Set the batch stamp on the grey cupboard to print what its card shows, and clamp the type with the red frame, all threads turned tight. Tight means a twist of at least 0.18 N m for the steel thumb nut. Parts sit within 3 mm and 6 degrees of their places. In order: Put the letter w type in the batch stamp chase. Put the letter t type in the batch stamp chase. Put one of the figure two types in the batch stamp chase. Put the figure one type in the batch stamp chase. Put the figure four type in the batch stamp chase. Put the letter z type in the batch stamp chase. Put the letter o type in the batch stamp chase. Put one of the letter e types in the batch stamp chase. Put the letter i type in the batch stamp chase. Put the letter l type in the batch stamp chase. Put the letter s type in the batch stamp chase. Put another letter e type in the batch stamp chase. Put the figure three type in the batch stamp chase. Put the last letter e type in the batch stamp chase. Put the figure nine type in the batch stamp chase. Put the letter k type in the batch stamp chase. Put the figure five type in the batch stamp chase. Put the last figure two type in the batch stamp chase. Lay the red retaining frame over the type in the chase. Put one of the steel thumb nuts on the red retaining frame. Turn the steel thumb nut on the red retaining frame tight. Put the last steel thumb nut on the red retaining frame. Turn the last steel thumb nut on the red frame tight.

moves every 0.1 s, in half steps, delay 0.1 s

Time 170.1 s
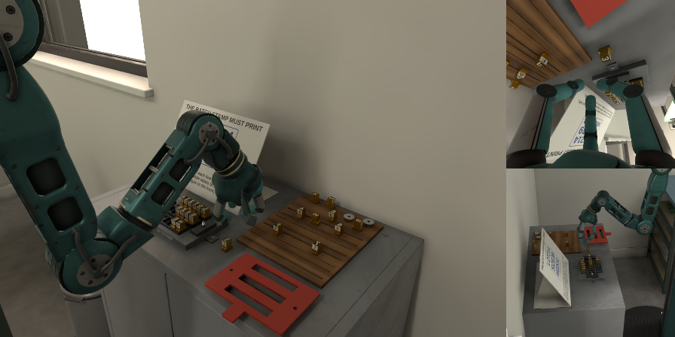C526 R487612425492591541402485514023t500480653i517510652m483510653e434594366

R479532487448444477500
R483538488462458483500
R489542493479474489500
R495534495491488495500
hold
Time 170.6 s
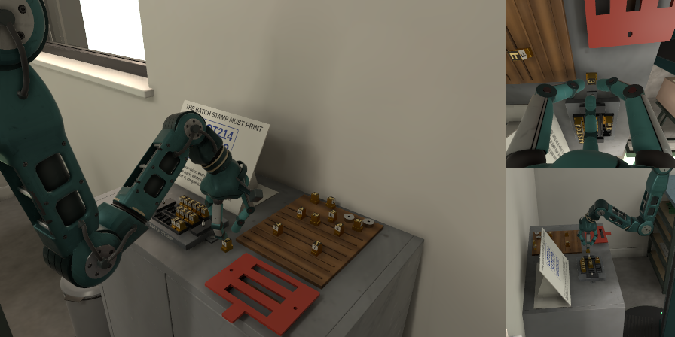C526 R482620421499600502403500475023t500480653i517510652m483510653e432594368

hold
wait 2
R500500500
hold
hold
R500506500502502502500
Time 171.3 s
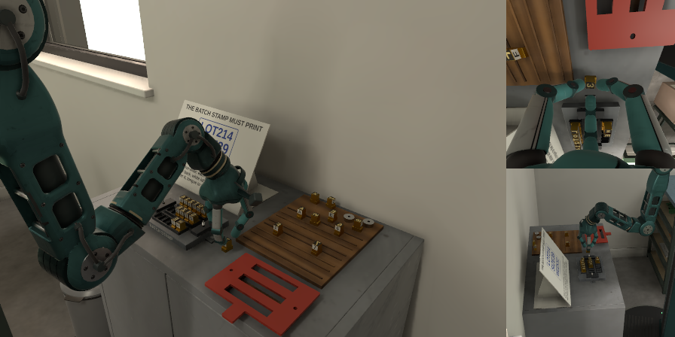C526 R482623420500600500404500472023t500480653i517510652m483510653e431594367

R500512500
R500516500
R500518500
hold
R500504500
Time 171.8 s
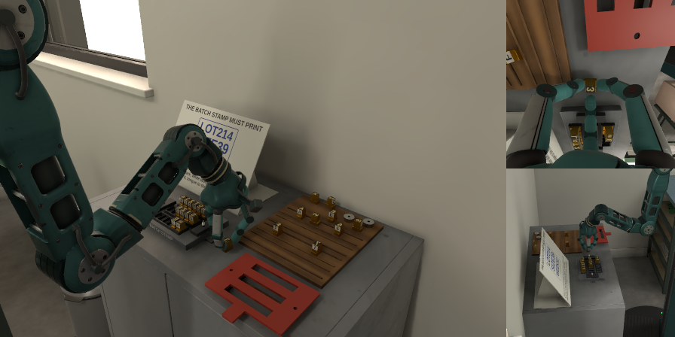C526 R482626420499600501404500473023t500480653i517510652m483510653e430594366

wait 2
Rt500506500i496498500m505497500
hold
Rt500506500i496498500m505497500
Rt500500499i500500499m505497499
Rt500504497i495497497m504498497
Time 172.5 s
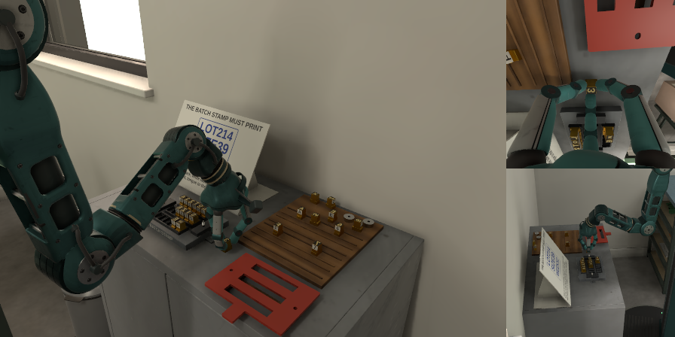C526 R482626420500600501404500473016t500484654i516509653m487507653e430594366

Rt500506497i493496497m505497497
Ri493496497
Rt500505499i494497498m502499499
Rt500504499i495497498m501499499
hold
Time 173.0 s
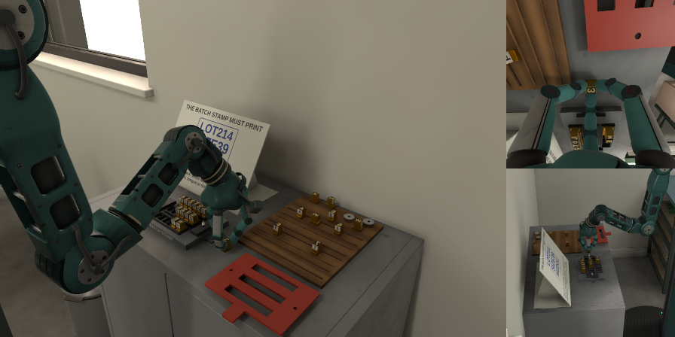C526 R482627420499600501404500473013t500485653i515509653m490506651e430594366

Rt500504498
R500494500
R500484500
R489470511498500498500
R470458528496500498500
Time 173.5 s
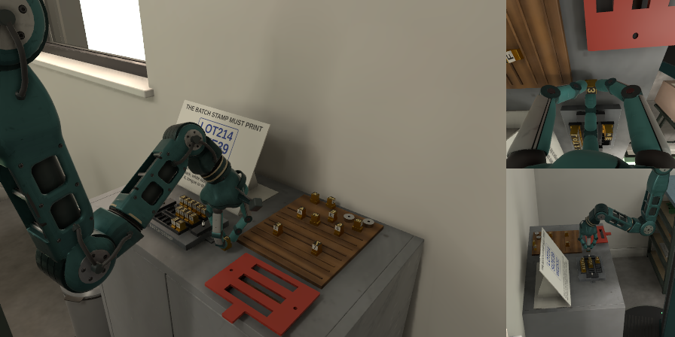C526 R482624420500600500404500473014t500485653i515509653m490506651e430594366

R447454552493498495500
R422458573491498493500i494497497
R407466585491498489500t500505498i493496497m502499499
R400474590494498485500
R405484583496498483500
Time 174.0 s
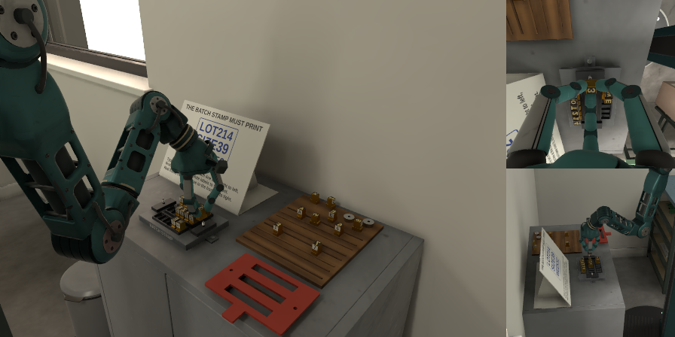C526 R467615434506600495404504472013t500485653i515509653m490506651e431592378

R416492572500498486500
R439504555501500490500
R464518532
R484522514502500498500
hold
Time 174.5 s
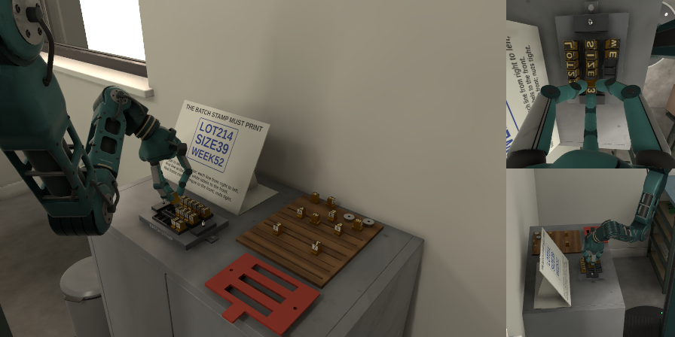C526 R449614451517598493405515471013t500485653i515509653m490506651e424589390

hold
hold
hold
hold
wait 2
R502514498502500500500
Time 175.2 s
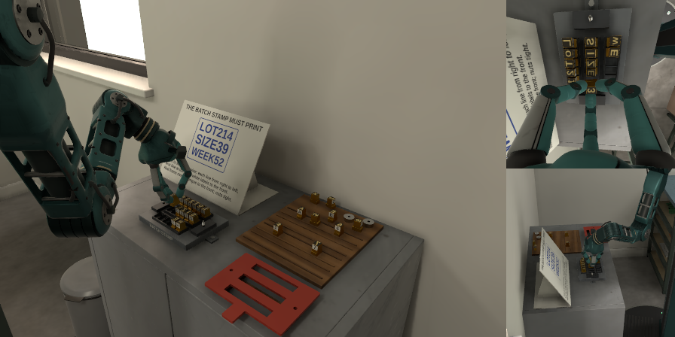C526 R448616451518598494405515471013t500485653i515509653m490506651e424589390

R502526498504502499500
R502522498504502499500
R500512500i492497496m502500499
R498508500
R496508499500500502500
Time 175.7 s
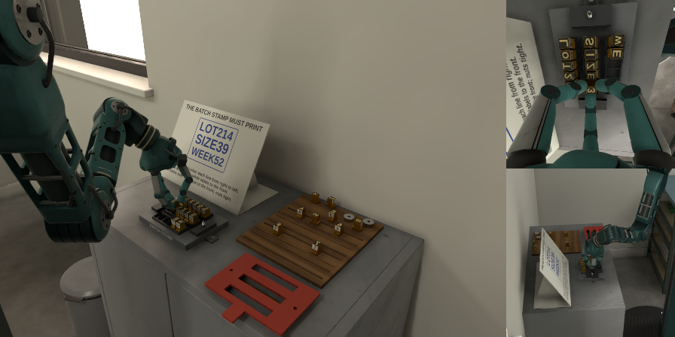C526 R449620451518598496405516472013t500485653i515509652m489506651e424590387

R500508500501500510500
R506506499504500517500
R508506497505500521500i493497497
R508504497503500521500i493497497
R504502499502500514500i493497497
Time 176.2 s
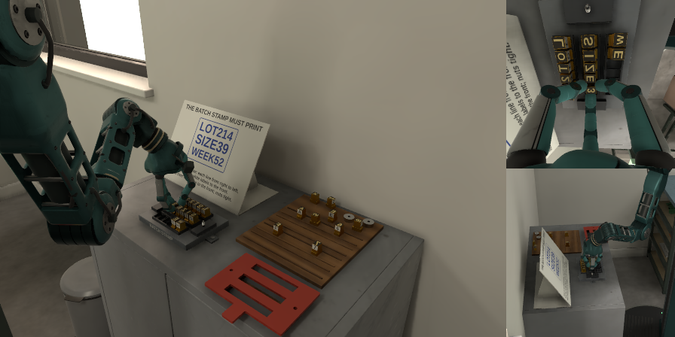C526 R449622451506600499404506473013t500485653i515509652m489506651e426590386

Ri493498497m501500500
R500500500i494498498
Ri494498498
Ri494498498
Ri494498497
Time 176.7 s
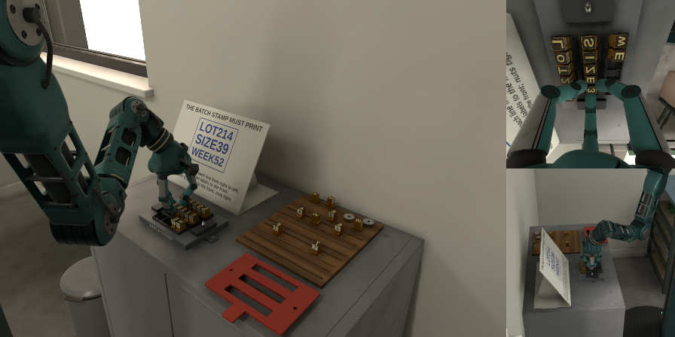C526 R449622451502600499404502472014t500485653i515509653m489506651e427590386

hold
Rt500503499i495498498
Rt500501500i498499500
Rt500499500i501500500m499500500
Rt500499500i501501500m498501500
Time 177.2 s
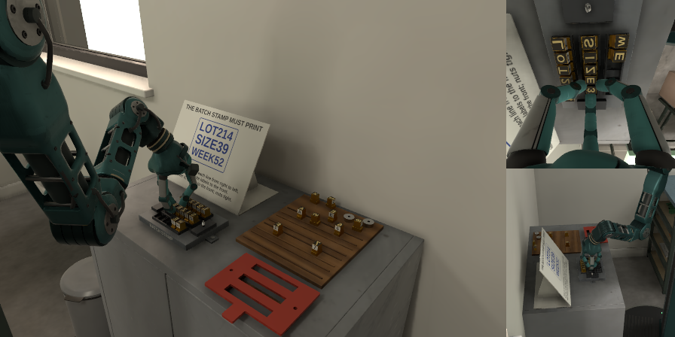C526 R449622451502600499404502473014t500484653i516509653m489506651e427590386

Rt500498499i502501499
Rt500498499i502501500m497502500
Rt500497500i502501500
Rt500498500m497502500
R500498500i499500500m497502501
R500484500
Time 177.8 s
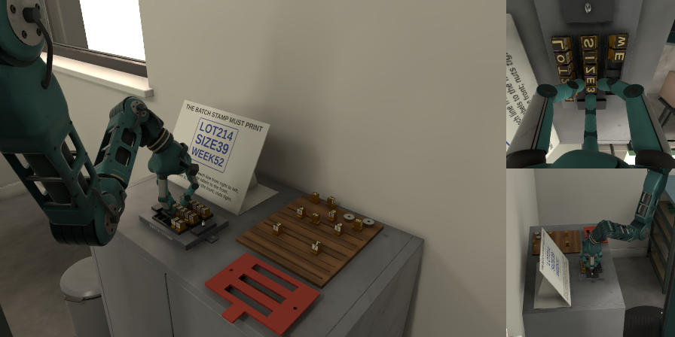C526 R449622451502600499404502473021t500480653i518511653m486508651e427590386

R504470499m498501501
R527470497498498500500
R557478497
R593486496496496501500
R620490493496494501500
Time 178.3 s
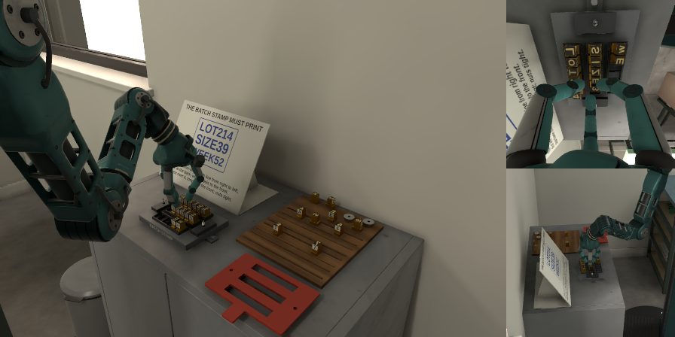C526 R455617451502600499404501472023t500480653i517510653m483510652e429589388

R636494491496492501500
R636496491496494501500
R636496491498494502500
R636498493500496502500
R636500491
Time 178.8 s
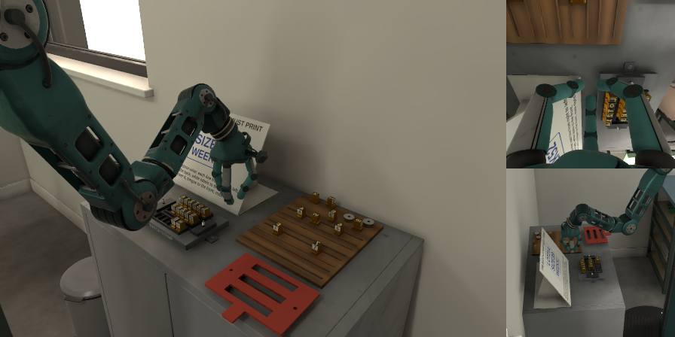C526 R485615449500600495406498467023t500480653i517510653m483510652e443585393

R636500491502498500500
R636502491504500499500
R634504493506500499500
R626506492506502497500
R616506493506504497500
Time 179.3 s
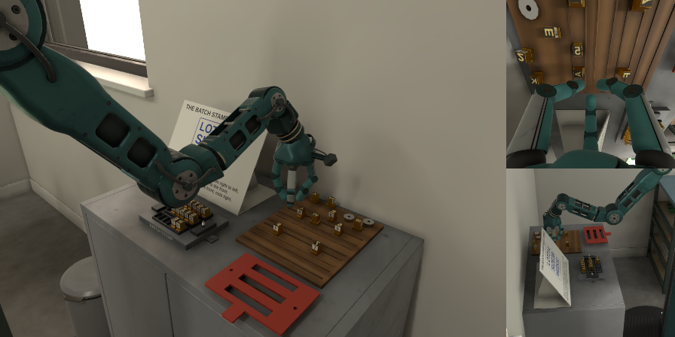C526 R520616446498600496406497466023t500480653i517510653m483510652e463575397

R589510495
R561514498502502496500
R530518500
R510518501
R500514502
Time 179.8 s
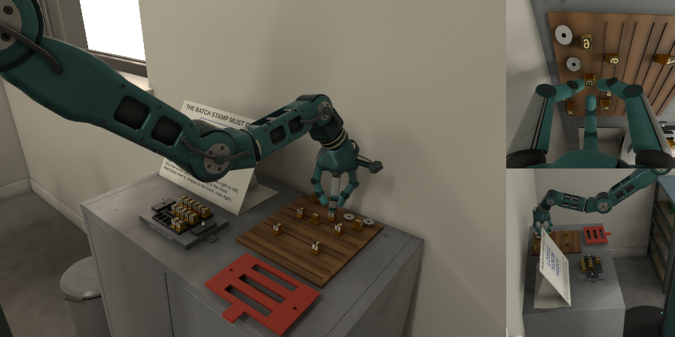C526 R544619445499600499406499467023t500480653i517510653m483510652e476565398

R498506502
hold
hold
hold
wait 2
R500506500
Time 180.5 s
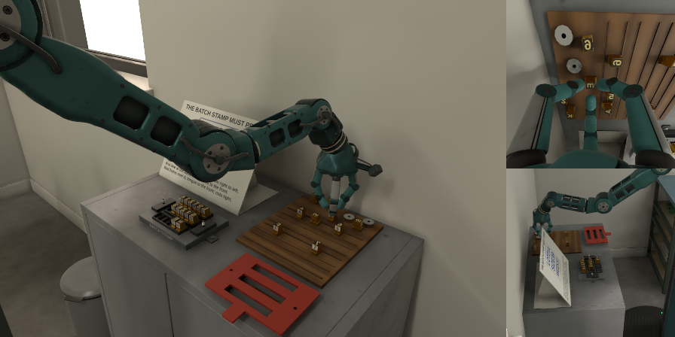C526 R544621445500600500405500467023t500480653i517510653m483510652e476565398

R500512500
R500516500
R500516500
R500512500
hold
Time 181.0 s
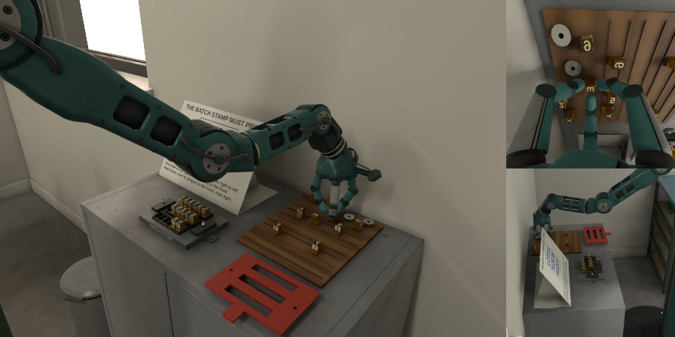C526 R544624445500600499405500467023t500480653i517510653m483510652e476565398

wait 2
Rt500505500i495497500m504498500
hold
Rt500505500i495497500m504497500
Rt500500499i500500499m504497500
Rt500502499i497498499m501500500
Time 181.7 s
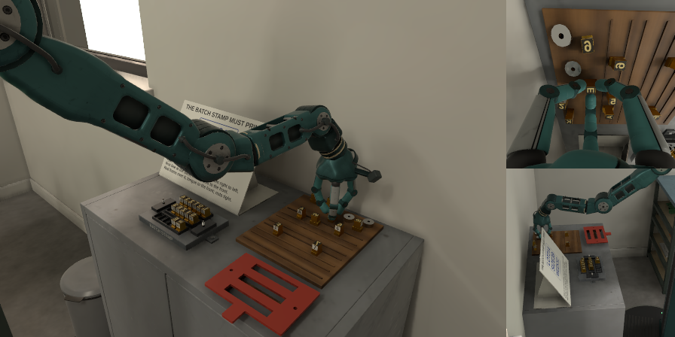C526 R544624445500600500405500467016t500483653i515509654m487508653e476565399

Rt500506497i493496496m504498497
Rt500507498i492495497m504498497
hold
Ri493496497
Rt500505498m501499500
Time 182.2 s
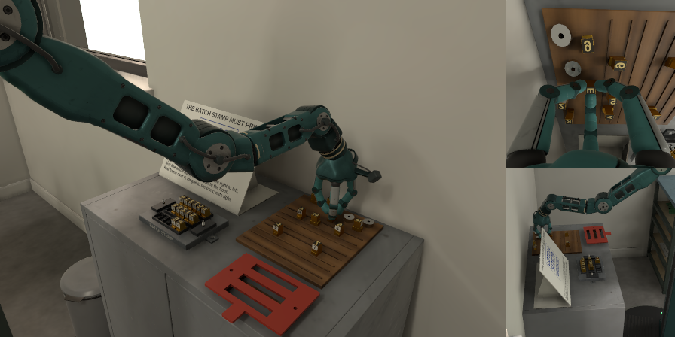C526 R544624445500600500405500467013t500484653i514508653m490506651e476565399

Ri494497497
R500484500
R500456500
R488446500
R464458497498498500500
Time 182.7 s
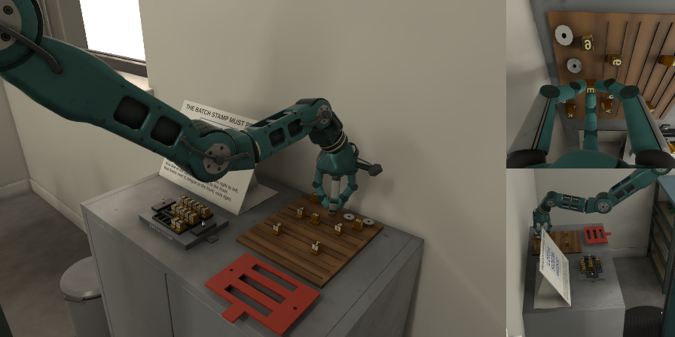C526 R544618445500600500405500467013t500484653i514508653m489506652e476565398

R430478495494496499500
R400484495490494497500i493496497m502499499
R378490495488494497500t500506497m503498498
R370492492488494497500
R370496492491496495500
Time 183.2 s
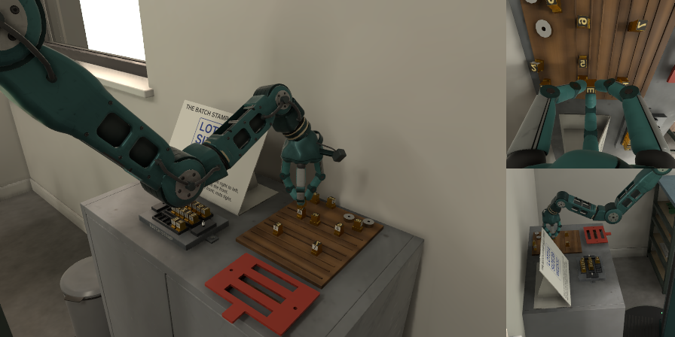C526 R522613444503600494407501464013t500484653i514508653m490506651e463576396

R370496492491498493500i493495496m502499499
R370498492493500491500
R370498492497502492500
R370500494499502492500
R372502494501504492500
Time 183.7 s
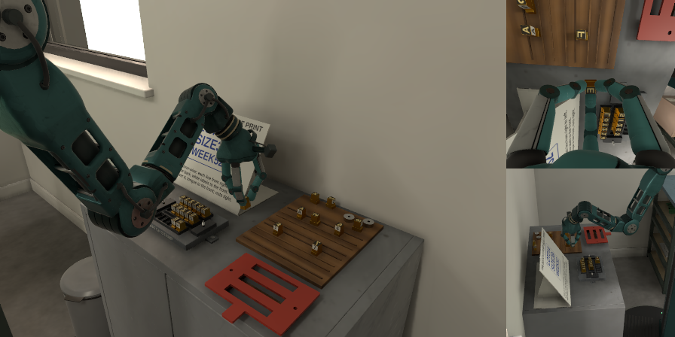C526 R488612441511599489407506463013t500484653i514508653m490506651e442587390

R372504492503506492500
R372504492505506493500
R382504491507506495500
R398508493506506497500
R424512496504504499500
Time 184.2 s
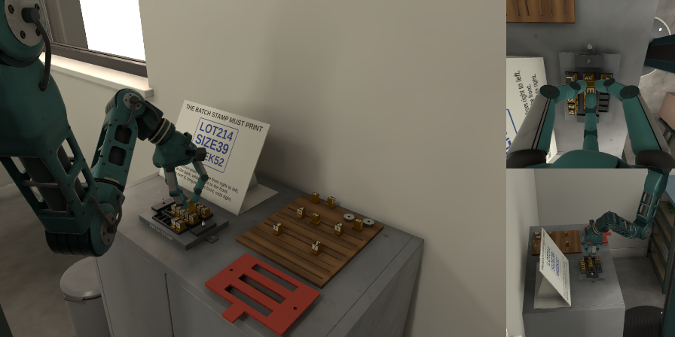C526 R457613439518598493407515467013t500484653i514508653m490506651e427592381

R454518498502502498500
R476516499
R492508501t500505498i495496497m501500500
R498502502500500502500i495496497
Ri494496497
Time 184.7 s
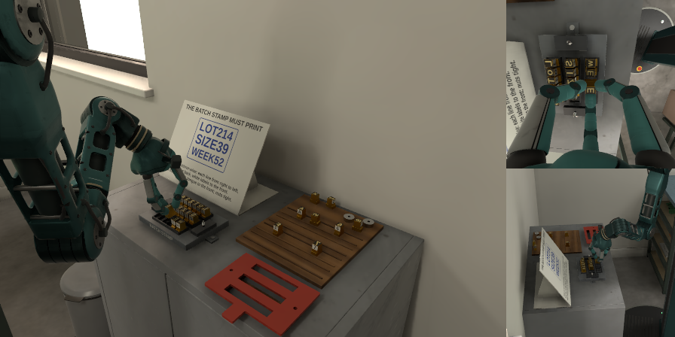C526 R448616438519598494406516469013t500484653i514508653m489506651e424593378

Ri494496497
hold
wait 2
R504512499504500502500
R506524497507500507500
R505524495
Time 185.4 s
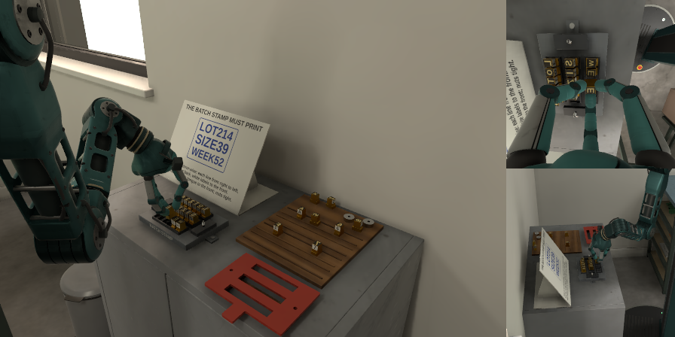C526 R448617439518598495406515469013t500484653i514508653m489506652e424593377

R502514498
R498510500
R496508501
R500506500503500508500
R506506499504500517500
